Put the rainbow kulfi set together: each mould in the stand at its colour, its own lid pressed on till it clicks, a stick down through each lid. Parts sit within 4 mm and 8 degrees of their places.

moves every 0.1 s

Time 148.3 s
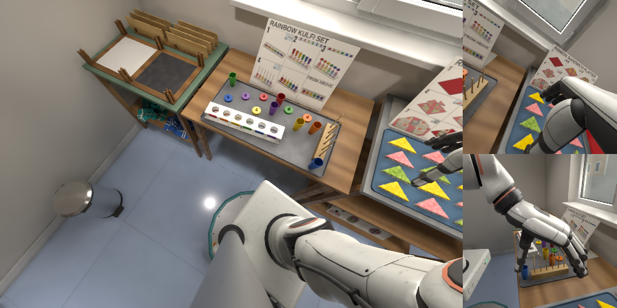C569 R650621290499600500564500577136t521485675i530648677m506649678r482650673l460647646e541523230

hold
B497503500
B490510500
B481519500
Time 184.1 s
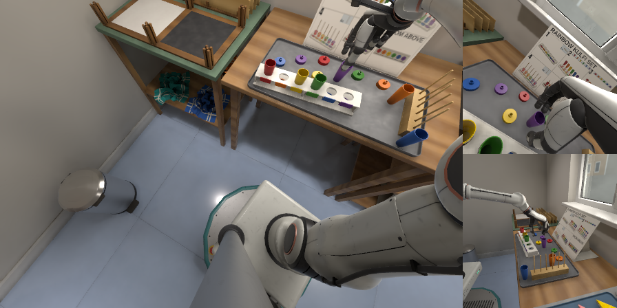C569 R603605381500600499538501592057t521527677i533605678m509605678r486558592l469557583e557527254

R522513512r500499501l501499501
R513511506501500499500l501499501
R505505502
hold
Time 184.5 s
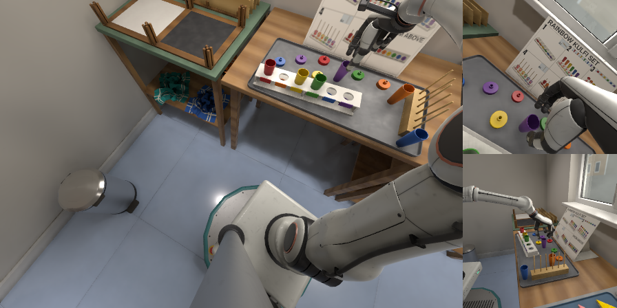C569 R608612388500600499538501592057t521527677i533605678m509606678r486557594l470555584e560531262

hold
hold
R500506499t500502500i500499500
R500512498t500508498i500496499m500497499r500500499
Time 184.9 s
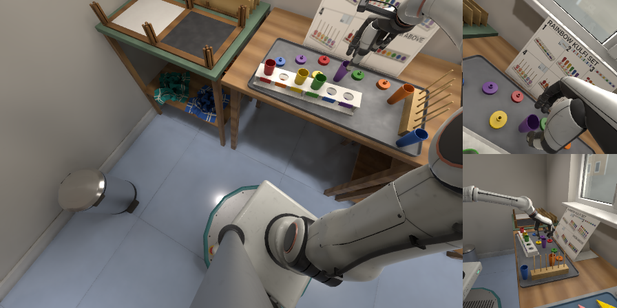C569 R609613388500600500538500592056t521528677i533605678m509606678r486557594l470555584e559531262

R500516498t500504500i500497500m500498500r500500501
R500513499t500503500i500498500m500499500r501500500
R500511499t501509498i500496499m500496499r500500497l501501498
R500508499t500501500i500499500m500499500r499500500l500500501
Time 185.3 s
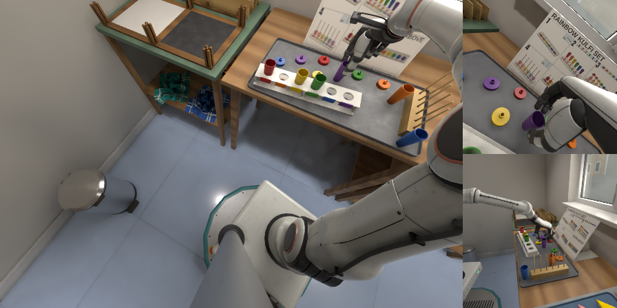C569 R608620388500600500538500592046t522535676i533601678m509603677r486557593l470556584e560532263

Rt500497500m500498500r500500501l500500501
Rm500500501r500500502
hold
hold
hold
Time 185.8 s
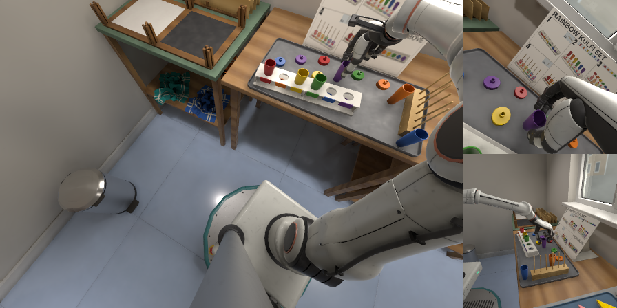C569 R608621388500600500538500592048t522532676i533601678m509601678r486557594l469556585e560532263

hold
hold
R499499498
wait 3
Rt500505500i500494500m500494500
Rt500510500i500490500m500490500
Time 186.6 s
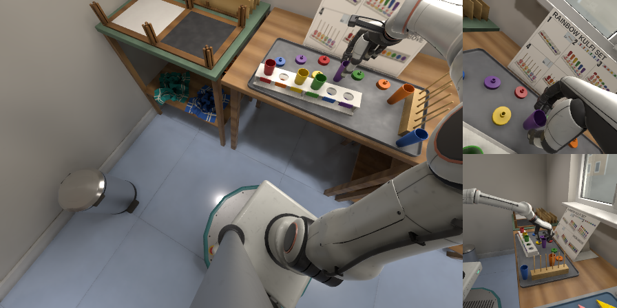C569 R608621388500600500538500592045t522533676i533600678m509600678r486557594l469556585e560532263

Rt500507499i500497499m500497499r500500499l501500499
Rt500499500i500499500m500499500r500500499l501500500
Rt500499500i500498500m500498500
Rt501511498i499492499m500492498r500500498l500500498
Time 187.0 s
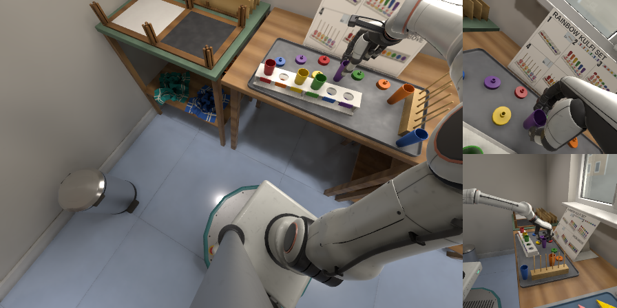C569 R608621388500600500538500592036t522538676i533595678m509595678r486557593l470556584e560532263

Rt502523494i499487497m500488496r500500496l500500496
Rt500501500i500499500m500499500r500500501l500500501
Rt500509498i499494498m500495498r500501500l501500500
Rt501518495i498490497m500490496r500501497l501501497
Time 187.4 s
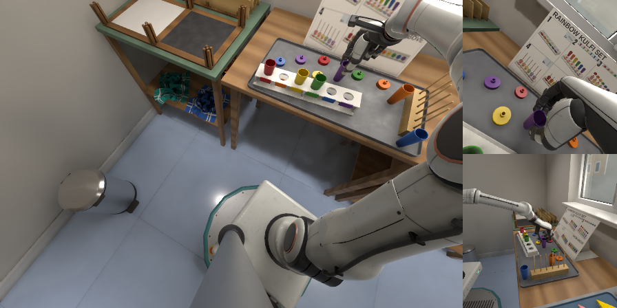C569 R608621388500600500538500592031t522540676i534592678m509592678r486557592l470556583e560532263

R500492498t502520494r500500496l501501496
R500480497t502519495i499491498m500491497r500500496l501501496
R500470491t502517496r500501496l500501497
R499466482m499492498r500501496l500501497
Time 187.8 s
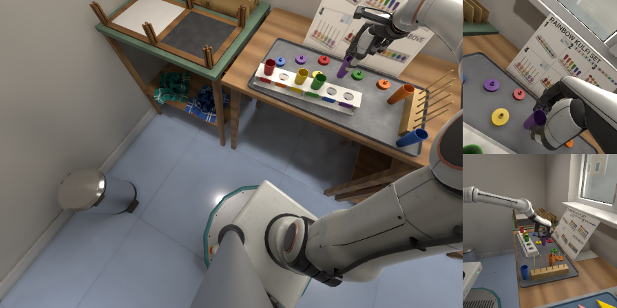C569 R608616387500600500538500592029t521541676i534591678m509591677r486557587l470557578e559531260

R499469471t502516496i499492498r500501496l500501497
R499476461t501514497m499493498r499501496l500501497
R498486455t501512497i499493498m500494498r499501496l500501497
R497494452t501511497i499494498r499501497
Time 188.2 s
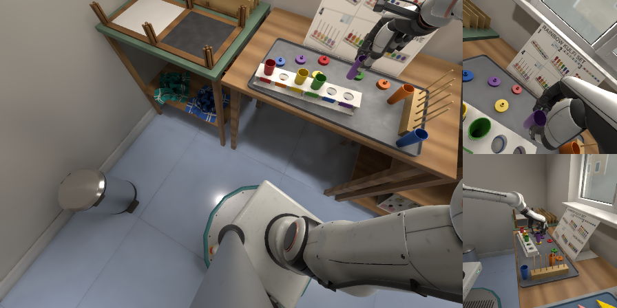C569 R608604371501600501539499592029t521541676i534591678m508591678r486559581l469559574e553527246

R498502457m500495498r500502498
R499509468t501510498i499495499
R499511481r500502499
R500507492t501511497
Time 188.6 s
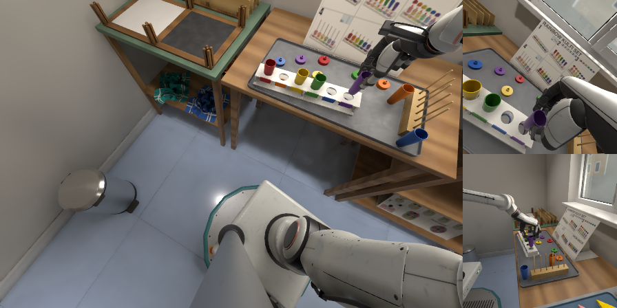C569 R608604355500600501538499592030t521540676i534591678m508591677r486561580l469559573e549524233

R500502498
hold
hold
hold
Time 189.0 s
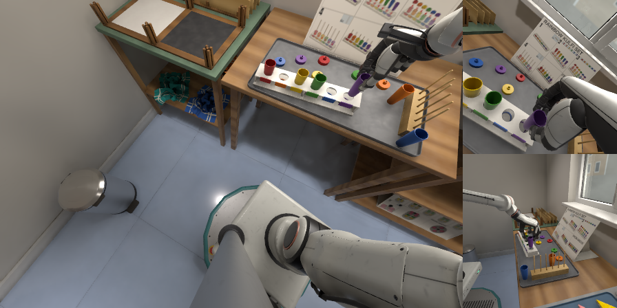C569 R607604354500600500538500592029t521540676i534591678m508591678r486561580l469559573e549524233

R500504499501500501500t501512498i499493498
R500510500
R500515500501500501500
R499518499
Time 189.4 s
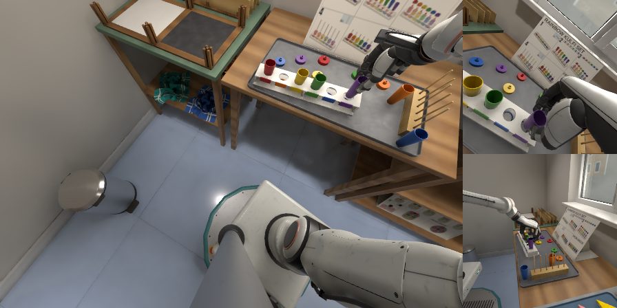C569 R607607355499600501538499592029t521540676i534591678m508591678r486561580l469559573e549524234

R500518499t502510498i499495499
R500515499t501509498m500496499
R500511499t501508498i499496499
R500506499t501507498m500497499
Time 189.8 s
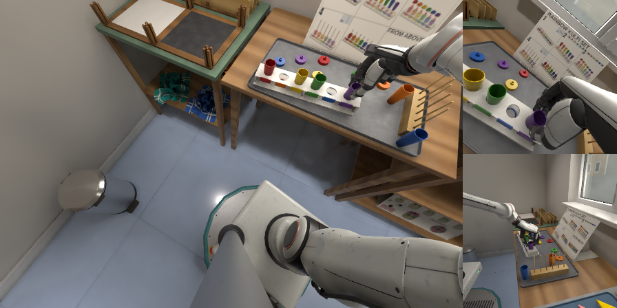C569 R607615355499600501538499592030t522540676i534592678m508591678r486561580l469559573e550524235

R500503499
hold
Rt501509498
Rt501510498i499495499m500496499
Rt501508499i499496499
R500499499t500502500i500498500m500499500
Rt500499500i500501500m500501500
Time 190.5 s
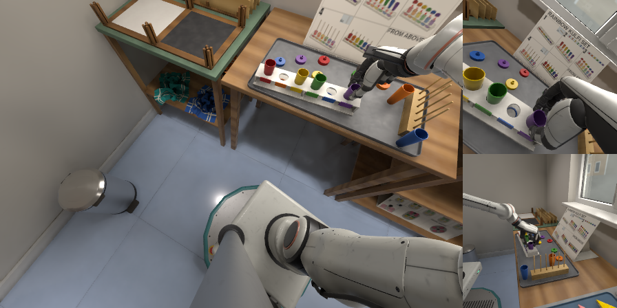C569 R607616355499600501538499592031t522539676i534592678m508592678r486561580l469559573e550524235

Rt500499500
R500497499t500498500i500502500m500502500
R500486499t500497500i500502500m500503500
R500472500t500494500i500507500m500507500r500499502l500499502
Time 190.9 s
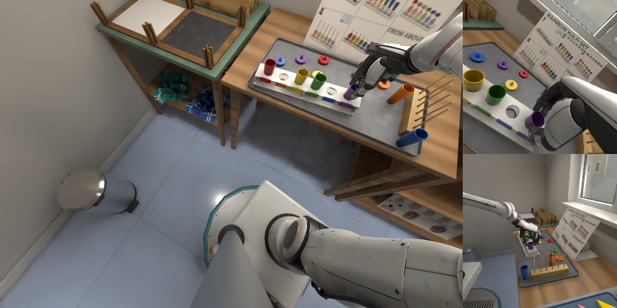C569 R607612354499600502538499592037t522536676i534595678m509595678r486561580l469559573e550524235

R500458499500502500500t500490500i500511500m500511500r500500505l501498505
R500449499500505500500r500498505l500499504
R500444499500506500500t500496500r500495506l501498507
R501445499500507500500r500497506
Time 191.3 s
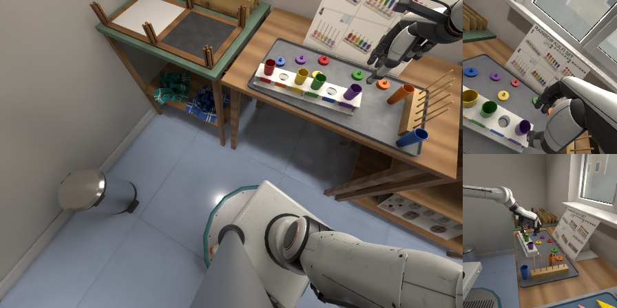C569 R607591354499600502545498589056t522528676i534605678m509605678r486557587l469556580e548524231

R502444498499508500500r500498505l501499505
R503447496499509500500r500500503
R506458494499510500500r500500503l501500502
R510470489499511500500
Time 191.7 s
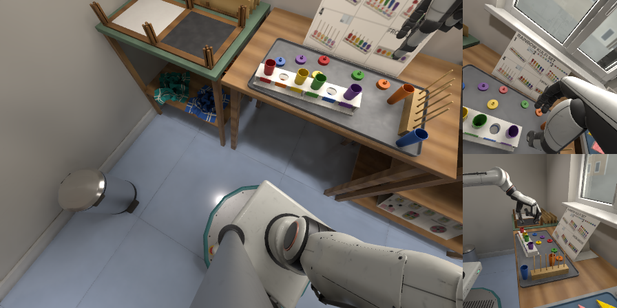C569 R609571352500600502557499582056t522528677i534605678m509605678r486556592l470556584e547524231

R519486480499511500500r500501502
R529495470499511500500
R536499463500512500500
R538500460500512500500
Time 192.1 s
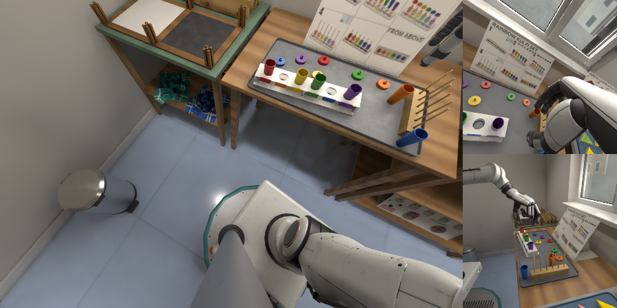C569 R622568339499600502571499571056t522528677i534605678m509605678r486557593l470556584e545524228

R538500459499512500500
R538500459498513500500
R538500460498513499500
R537500462498513499500
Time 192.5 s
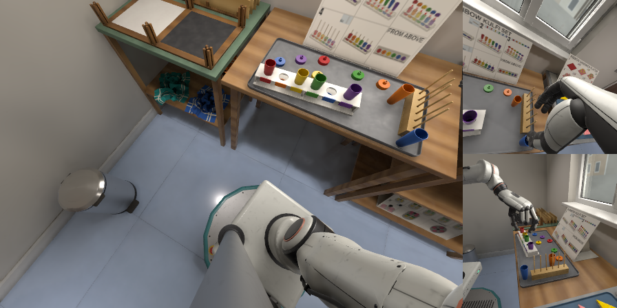C569 R636568324499600502581500558056t522528677i534605678m509605678r486557593l470556584e543524227

R531502468499512499500
R524507475499512499500
R515522484498512499500
R509537491498511499500
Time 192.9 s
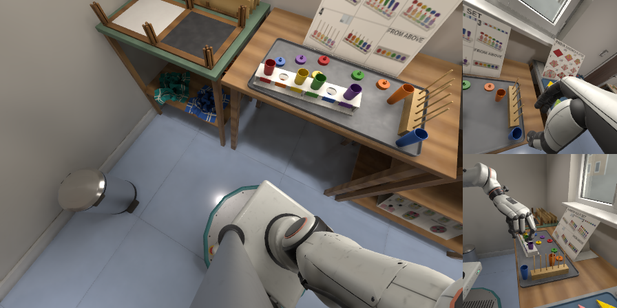C569 R647575313499600501591500540056t522528677i534605678m509605678r486557593l470556584e542524227

R504548496499510499500
R502553497499509499500
R501555499499508499500
R500553500500507499500
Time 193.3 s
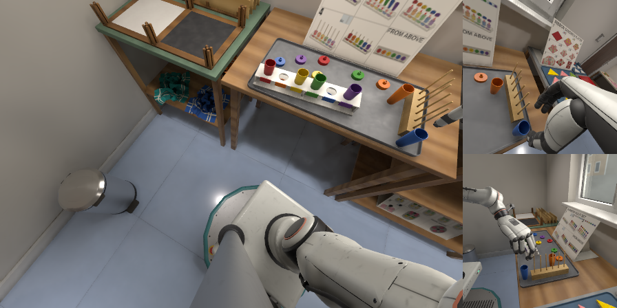C569 R649598312500600500596500528056t522528677i534605678m509605678r486557593l470556584e543524227

R499545500500506500500
R499534499500505500500
R499519500500503500500
hold
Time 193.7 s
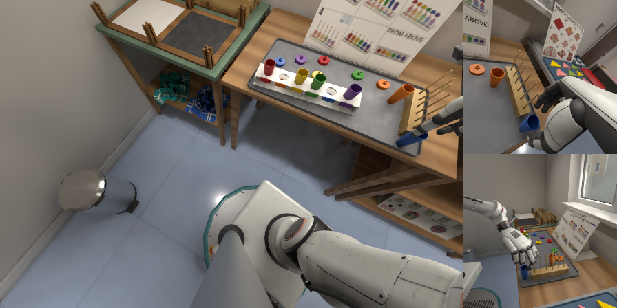C569 R648610312500600500598500522056t522528677i534605678m509605678r486557593l470556584e545524229

hold
hold
R500506498t500501500i500499500m500499500
R500513497t500506499i500496499m500497499r500500499l500500499
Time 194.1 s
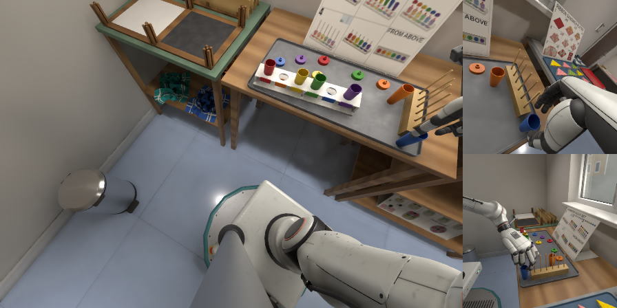C569 R648611312500600500598500522056t522528677i534605678m509605678r486557593l470556584e545524229

R500516498t500502500i500497500m500498500r500500501l500500501
R500514499t500504500i500497500m500498500r499500500l500499500
R500511499t500510499i499494499m500494499r500501497l500500497
R500508499t500501500i500499500m500499500r500501500l501500500
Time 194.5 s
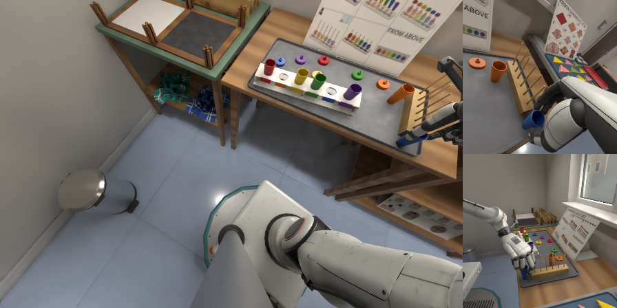C569 R648617311500600500598500522040t522537676i533598677m508599677r486557592l470555583e546524230

R500504500r500500501l500500501
Rl500500502
hold
Rt500499500
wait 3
R499500500
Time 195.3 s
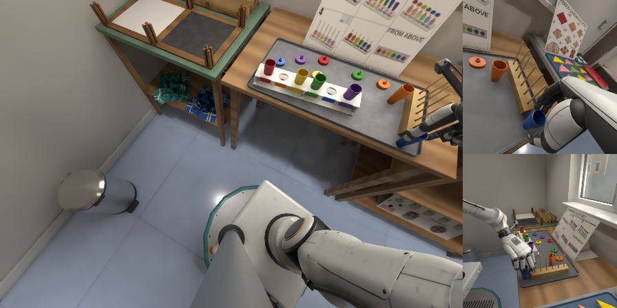C569 R648618311500600500598500522047t521532676i533601678m509601678r486557594l469555585e546524230

hold
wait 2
Rt500505500i500495500m500495500
Rt500509500m500490500
Rt500504500i500494500m500495500
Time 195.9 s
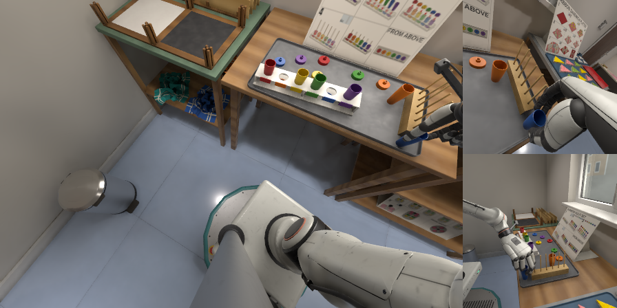C569 R648618311500600500598500522042t522535676i534598678m509598678r486557594l469555585e546524230

Rt500503500i500495500m500495500
Rt500499500i500499500m500499500
Rt501510498i499496498m500494498r500500498l501500498
Rt502520494i499491497m500491496r500500496l501501496
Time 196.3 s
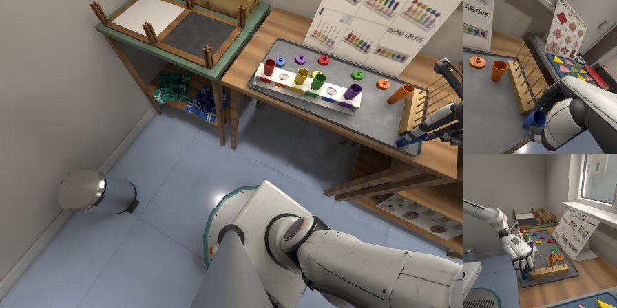C569 R648618311500600500598500522034t522538676i534593678m509593678r486557593l469555585e546524230

Rt502524493i499489497m500489496r500500496
R500493499t501521494r500500496l501501496
R500481499r500500496l501501497
R500467500500498499500t502519495r500501496l501501497
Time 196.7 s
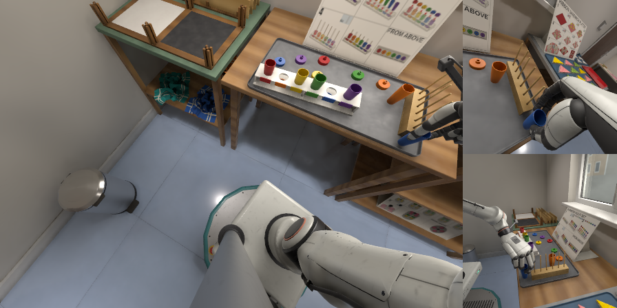C569 R648615311500600500598500522029t521542675i534592677m509592677r486557587l470557579e545524230

R500455500500496499500t502518495r500501496l500501497
R500449500500495500500t502517496i498491498m500491497r500501496l500501497
R500446500500494501500i499492498r500501496l500501497
R500448500500493501500t502516496r500501497l500501497
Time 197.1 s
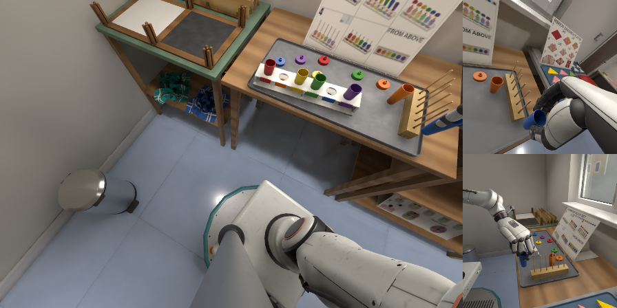C569 R648594312501600500596499529029t521541676i534592678m509592677r486558583l470558575e542524227

R499447500500493500500t502515496i499493498m499492497r499501497
R498448501500492500500t502514497m499493498r499502498l500501498
R498449502500491500500t502513497i499494499
R496459504500491501500t502512497r500502499
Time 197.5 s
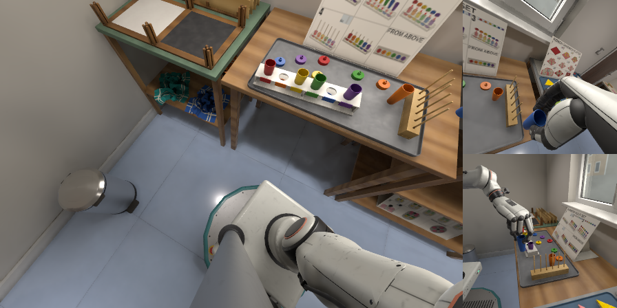C569 R647572312501600500591499540030t521541676i534592678m508592678r486560580l469560572e542524227

R492470507500491501500
R484483514500491500500t502511497i499495498m500495498
R474494523500490500500t501510498
R466499530500489500500t501509498
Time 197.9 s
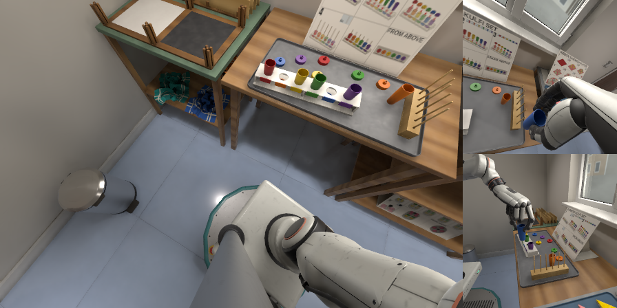C569 R640563318501600500585499553030t522541676i534592677m508591678r486561579l469560572e542524227

R463500533500490501500t501511498
R460500535500490501500t501512497i499494499m500494498
R461500535501489501500t501514497i499493499m500493498
R461500535501489501500
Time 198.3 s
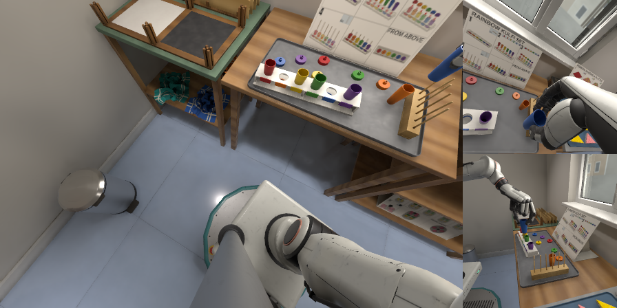C569 R624563333501600499575500566030t522541676i534592678m508591678r486561579l469560572e544524226

R461500534501489501500t501513497
R461500534501489501500t501511497i499494498m500494498
R464500532501490501500t501510498
R467504529501490501500t501509498i499495499m500495498
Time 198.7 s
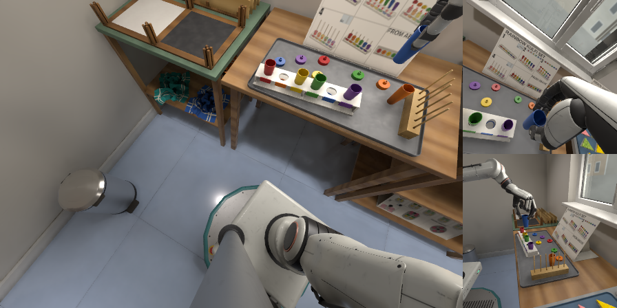C569 R607563348501600499564500577030t522541676i534592678m508591678r486561579l469560572e547524229

R472510524501491501500
R478520519501491501500i499496499
R483532516501491501500t501509498m500496499
R487542512501492501500
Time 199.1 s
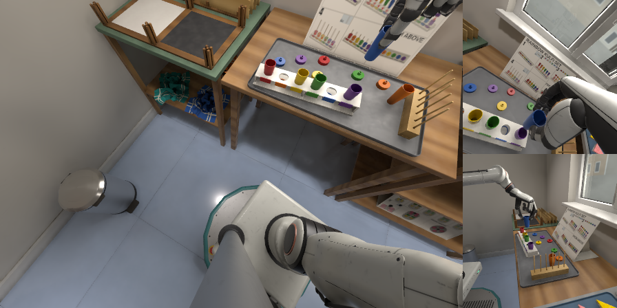C569 R598569356501600499554500584030t522540676i534592678m508591678r486561579l469560572e548524231

R490548508501493501500t501508498
R494550504502493501500
R497550502502494501500
R499546501501495501500t501509498
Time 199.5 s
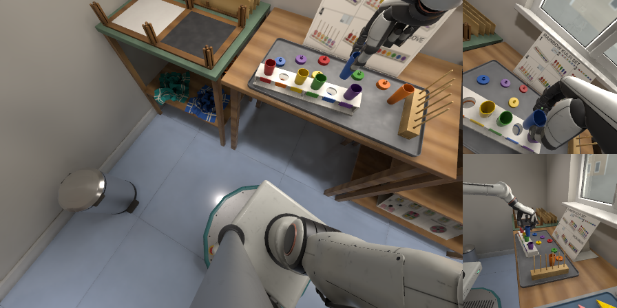C569 R593593360500600499543500590030t522540676i534592678m508591678r486561579l469560572e548524232

R500539500501496500500t501510498i499495499m500495498
R501527498501497500500
R501512498
hold
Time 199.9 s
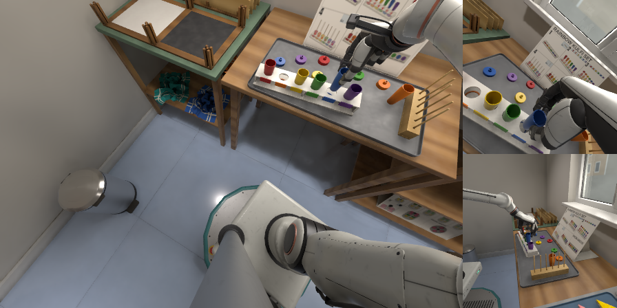C569 R593605361500600500538500592030t522540676i534592678m508591678r486561579l469560572e549524233

hold
R501504499501500500500
R501510499
R500515499501500500500
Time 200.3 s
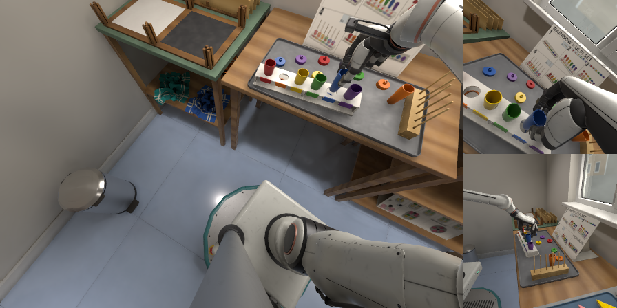C569 R593607361500600500538499592030t522540676i534592678m508591678r486561579l469560572e549524233

R500518499
R500517499
R500515498
R500510499t501509498i499496499
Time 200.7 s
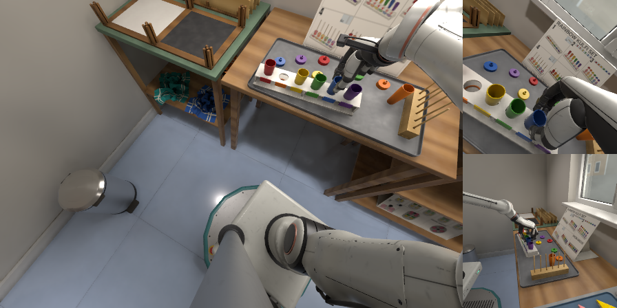C569 R593614360500600501538499592030t522540676i534592678m508591678r486561579l469560572e549524234

R500506499
hold
hold
Rt500507499i500497499m500497499
